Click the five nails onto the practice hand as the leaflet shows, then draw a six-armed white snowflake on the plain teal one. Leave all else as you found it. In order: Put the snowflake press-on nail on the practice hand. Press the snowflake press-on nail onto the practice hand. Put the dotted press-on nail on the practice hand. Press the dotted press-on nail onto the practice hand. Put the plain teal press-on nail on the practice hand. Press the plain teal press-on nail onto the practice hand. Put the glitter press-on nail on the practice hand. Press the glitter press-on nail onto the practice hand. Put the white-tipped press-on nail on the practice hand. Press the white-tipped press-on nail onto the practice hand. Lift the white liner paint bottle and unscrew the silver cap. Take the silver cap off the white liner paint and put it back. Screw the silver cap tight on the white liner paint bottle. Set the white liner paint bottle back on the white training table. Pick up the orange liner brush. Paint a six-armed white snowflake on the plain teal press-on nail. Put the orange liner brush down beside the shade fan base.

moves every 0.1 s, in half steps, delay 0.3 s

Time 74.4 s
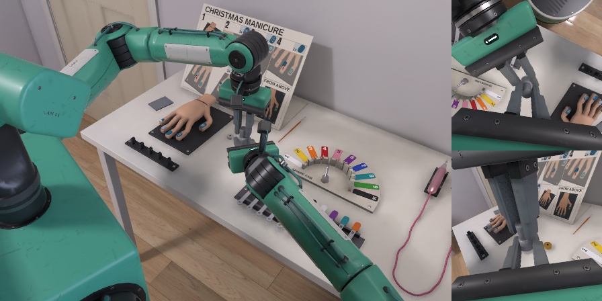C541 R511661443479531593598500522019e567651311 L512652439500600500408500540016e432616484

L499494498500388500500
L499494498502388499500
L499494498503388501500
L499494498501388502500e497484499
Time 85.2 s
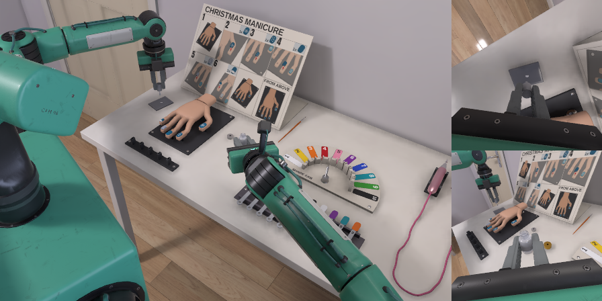C541 R511662443479531593598500522019e567651311 L445680534500600500597500525016e365623486

L502444495
L510424481e504478500
L522420465
L535424447
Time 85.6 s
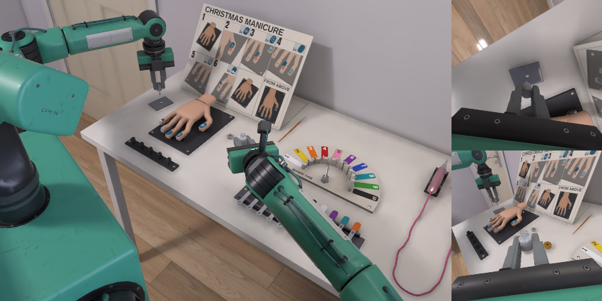C541 R511662443479531593598500522019e567651311 L445679534500600500597500525016e365623486

L544432435
L551440426
L552448421500498500500
L554456416500494500500e535476506
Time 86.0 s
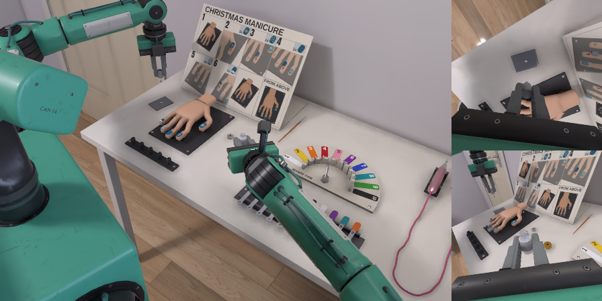C541 R511662443480531593598500522019e567651311 L449663528500600500597500525016e366619486

L556464415500492500500
L558466414500492500500
L558468414500492500500
L556468415500492500500
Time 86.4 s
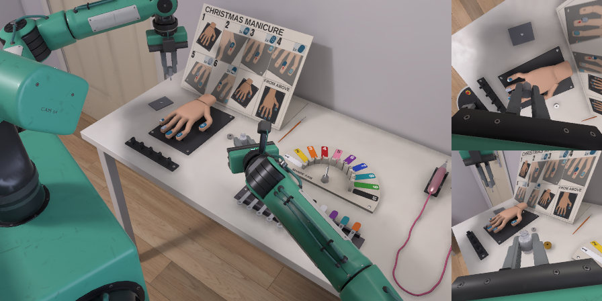C541 R511662443479531593598500522019e567651311 L461653512500600500596500527016e372615488

L558468414499494498500
L559472413499494498500e563474502
L559476413500492500500e566472500
L559484413500492500500e570476498
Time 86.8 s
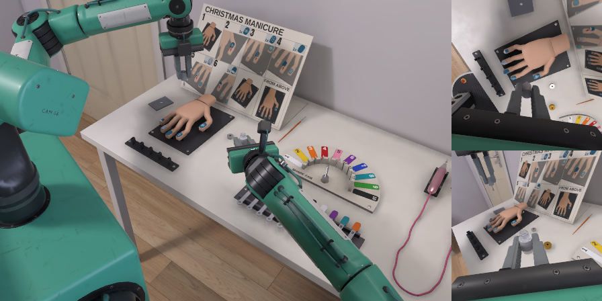C541 R511662443479531593598500522019e567651311 L473646494500600501594500533016e382611489

L560492410500492500500e573482496
L558496411500494500500e574484494
L560498410500494500500e581484490
L560498410499494498500e581482485
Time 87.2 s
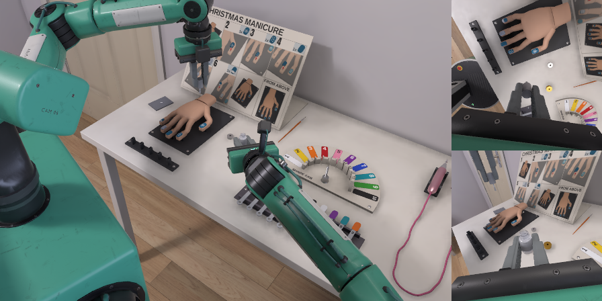C541 R511662443480531593598500522019e567651311 L485641476500600501593500538016e395606489

L558498411499492498500
L557498412500492500500
L555498417500494500500
L543498433500496500500
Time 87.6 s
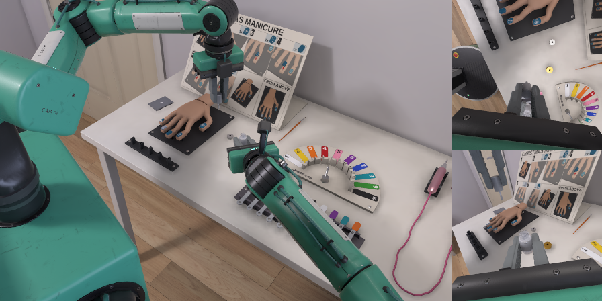C541 R511662443480531593598500522019e567651311 L498641458500600501591500542016e411602487

L530500454499496498500
L513510477
L502520492
L499524498
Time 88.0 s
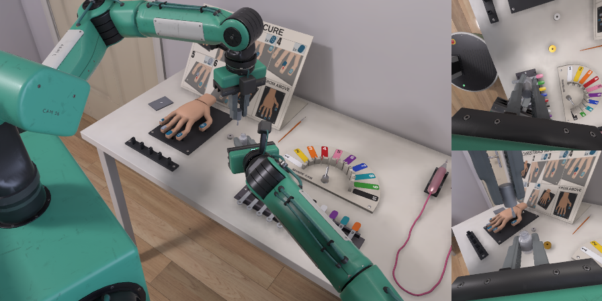C541 R512662443479531593598500522019e567651311 L509641441500600501589500547016e427599482

L500524500
L499522498e501506502
L497520499
L497512499
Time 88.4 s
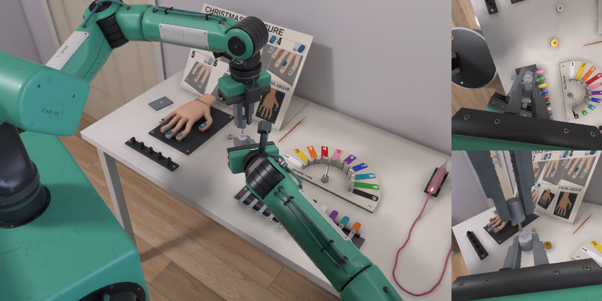C541 R511662443479531593598500522019e567651311 L511645438500600500588500547016e429601482

hold
hold
hold
hold
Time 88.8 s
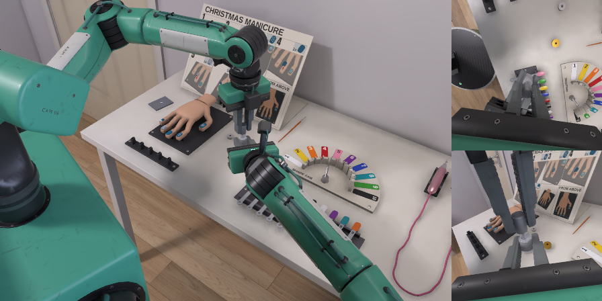C541 R511662443479531593598500522019e567651311 L511649439500600500588499547016e429602482

hold
L497498499
hold
hold
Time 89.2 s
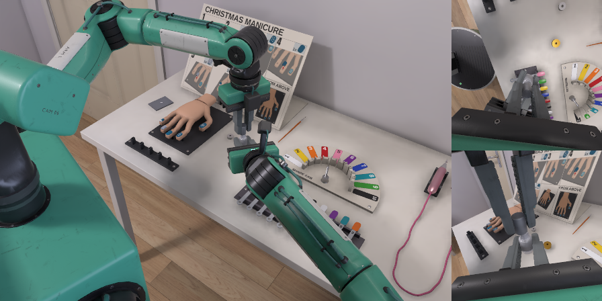C541 R512662443479531593598500522019e567651311 L511649439500600500588500547016e429602482

hold
hold
L502500499492500514500
L505500502482500526500
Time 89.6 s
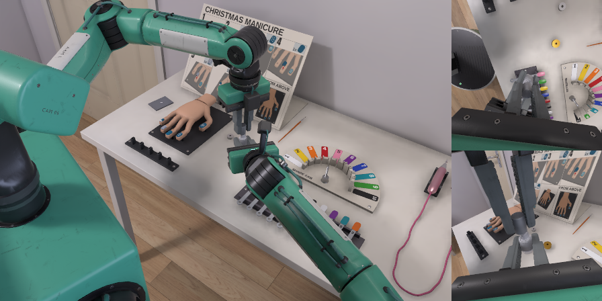C541 R511662443479531593598500522019e567651311 L511649439501600500588499547016e429602482

L507504501486500519500
L503506501
L494504497
L490500494504500498500
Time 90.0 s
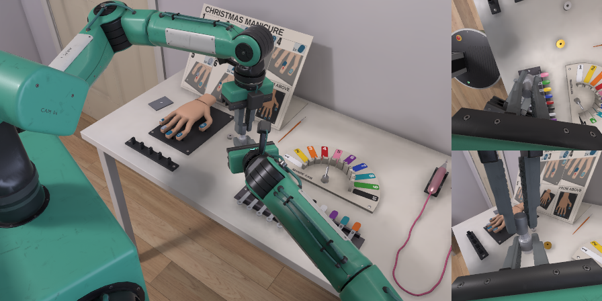C541 R511662443480531593598500522019e567651311 L512650439491599494588511547016e432603481

L493498495509500488500
L495500496515500478500
L496502497513500482500
L500506500
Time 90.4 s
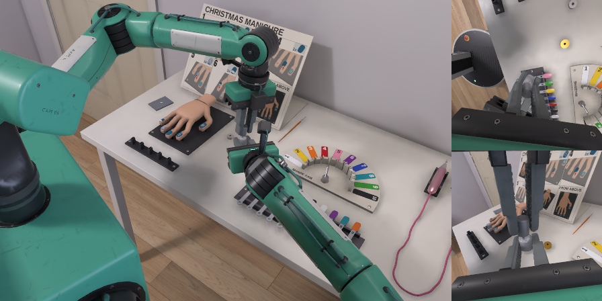C541 R511662443479531593598500522019e567651311 L512651439489599492587513547016e433604481

hold
hold
hold
hold
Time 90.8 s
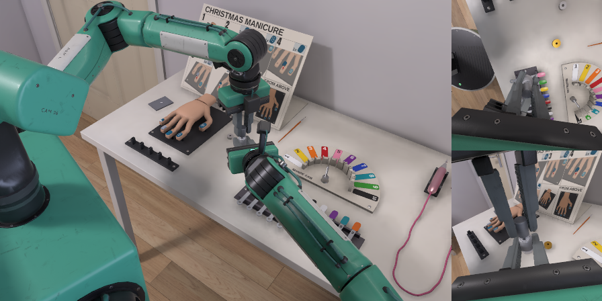C541 R511662443479531593598499522019e567651311 L511651439500600500588500547016e429603482

hold
L499500498500546500500
L499502498500592500500e507514501
L497502499501612502500
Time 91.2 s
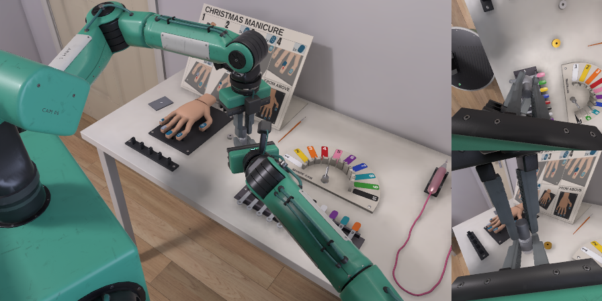C541 R511661443479531593598500522019e567651311 L512652439501600500588499547016e429603483

L497500499501612502500
L497500499500612500500e506512499
L499500498500614500500
L499498498501614502500
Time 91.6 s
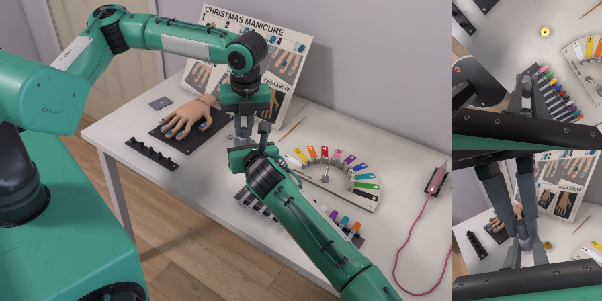C541 R512662443479531593598500522019e567651311 L512652439501600500600499497016e430606483

L499500498501614502500
L499500498500614500500e507514501
L497500499500614500500
L499500498500614500500
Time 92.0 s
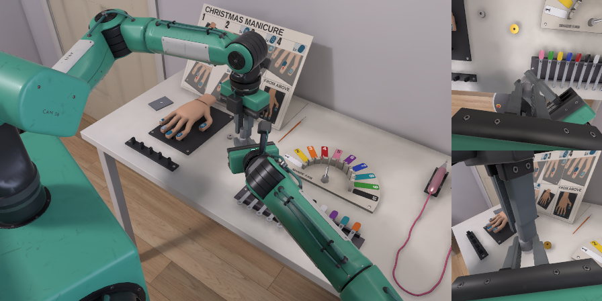C541 R512662443480531593598500522019e567651311 L512652439501600500566500424016e430609483

L499500498500614500500e506512499
L499500498500612500500
L499498498500612500500
L498498496500614500500e506512499
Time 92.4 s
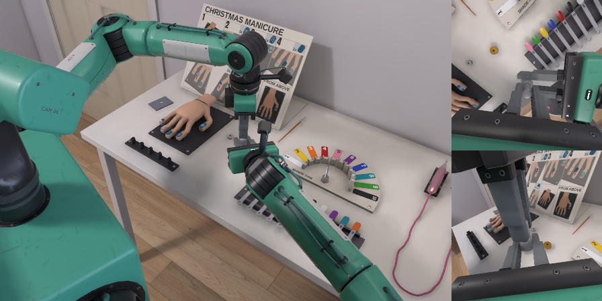C541 R512662443480531593598500522019e567651311 L512652439501600500489500401016e431612484

L499500498500614500500
L499500498500614500500
L499500498500606500510e504510500
L499500498500568500509
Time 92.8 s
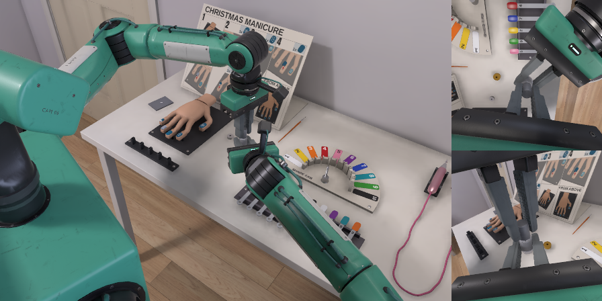C541 R512662443480531593598500522019e567651311 L512652439500600500420500441016e432614484

L498498496500526500500
hold
L499498498500494500500
L499498498500458500500
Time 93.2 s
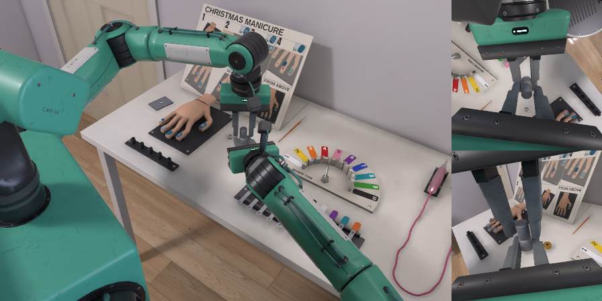C541 R512661443479531593598500522019e567650311 L512653439500600501400500506025e432615484

L497498499500418500500
L497498499502398499500e497488499
L499498498502396499500
L499496498500396500500
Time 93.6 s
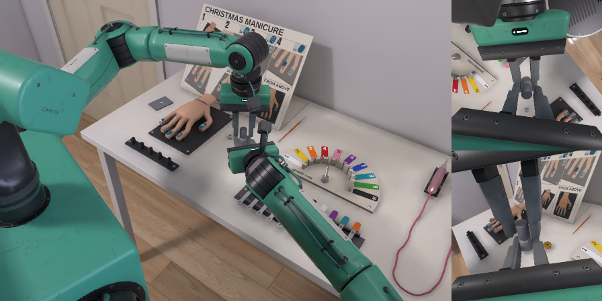C541 R512662443479531593598500522019e567651311 L512653439500600500400500497025e432615484

L499498498500396500500
L499498498500396500500e499488498
L499498498500396500500
L499498498502396499500
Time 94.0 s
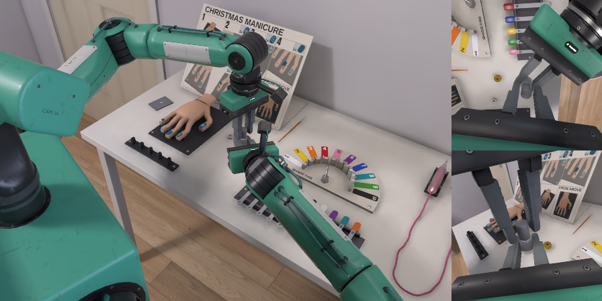C541 R511662443479531593598500522019e567651311 L512652439500600500429500430025e432613484

L499500498502396499500
L499498498500396500500e497486499
L499496498500394500500
L499496498500394500500
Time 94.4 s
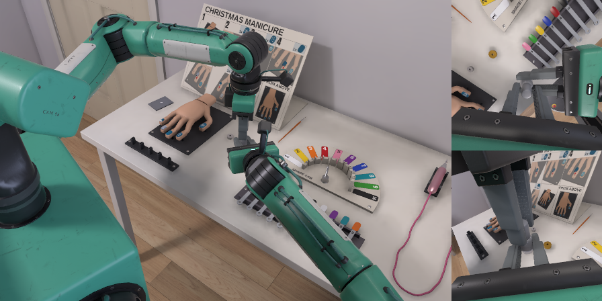C541 R511662443479531593598500522019e567651311 L512653439500600500497500400025e431611483

L499500498500396500500
L497498499500396500500
L497498499502396499500e501486497
L499498498502396499500
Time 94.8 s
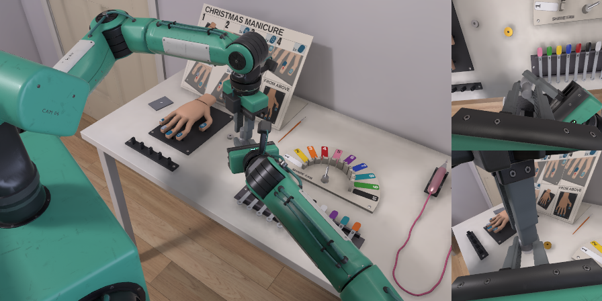C541 R511662443479531593598500522019e567651311 L512652439500600500567500426025e431608483

L499498498500396500500
L499500498500396500500e498484496
L499498498500402500500
L498494496502438499500
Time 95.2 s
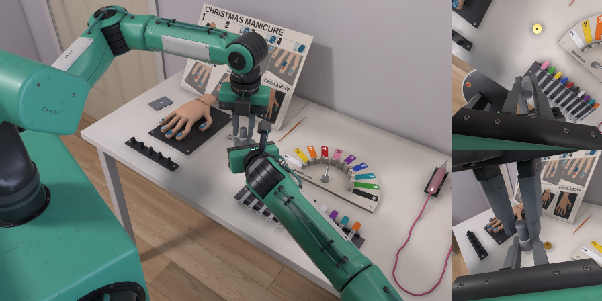C541 R512661443479531593598500522019e567651311 L512652439500600501600500492025e430606483

L499494498500476500494
L499496498500496500500
L499498498500500500494
hold
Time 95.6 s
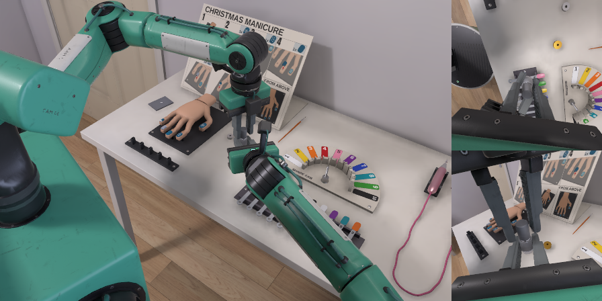C541 R512662443479531593598500522019e567651311 L512652439500600500585500553025e429603482

L499498498500500500494
hold
hold
hold
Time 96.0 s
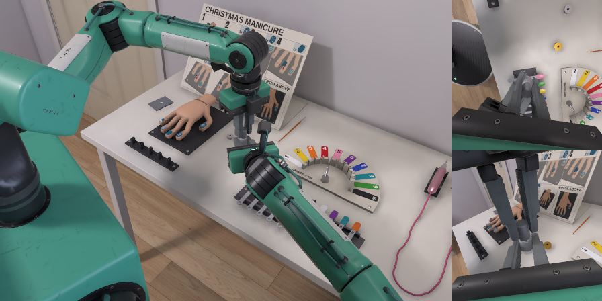C541 R511662443480531593598500522019e567651311 L512652439500600500583500555016e430603482

L499500498
L499500498500508500500
L499500498500544500500
L499500498500582500500
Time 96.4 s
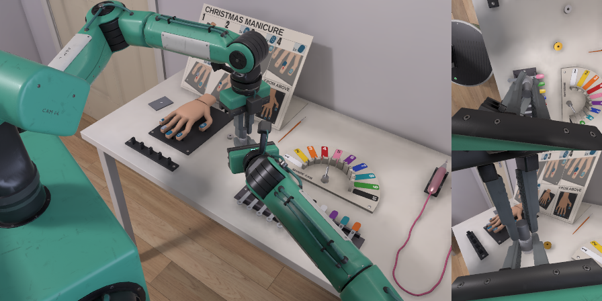C541 R512662443479531593598500522019e567651311 L512652439500600500583500555016e430603482

L499500498500602500500e504514503
L497500499499606498500
L496500497499606498500
L498500496500606500500
